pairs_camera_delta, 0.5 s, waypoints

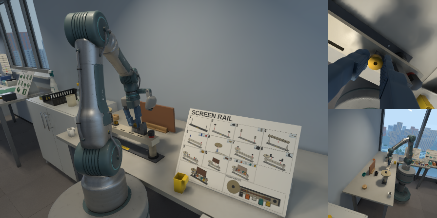R -132 79 1087, 13 95 30, 92 -1 -38, 25. Base. Camera 588, -7 -94 -34

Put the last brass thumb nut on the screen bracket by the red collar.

position x=+4 y=+18 z=-1 rotation rx=+0.0 ry=+0.0 rz=+0.0 grip=-8 | base forward=+0 left=+0 turn_left=+0.0
